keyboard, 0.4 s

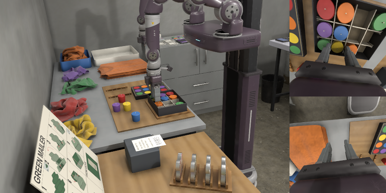R -31 477 1766, 0 100 -1, 36 -1 -93, 42. L 9 569 1276, 0 100 0, 27 0 -96, 46. Base. Camera 634, -3 40 91, 100 8 0

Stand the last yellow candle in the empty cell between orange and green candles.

L> a2 r18
